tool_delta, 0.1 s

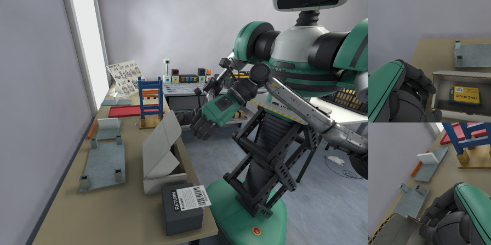R -71 357 615, -72 38 -58, -55 18 81, 2, tips 15 37 125, 21 53 125, 4 54 125, -12 54 122, -27 50 110. L 61 261 457, -29 89 35, 75 -2 66, 25, tips 15 -27 125, 21 -67 126, 4 -67 125, -12 -67 122, -27 -69 109. Base. Camera 501, 2 47 88, 100 -4 0

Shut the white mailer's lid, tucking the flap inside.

R499500501500500500498t500504499i500498499m500499500r500500500l500500500 L516502494491487511499t500500500i500500500m500500500r500499500l500500500 B500500500
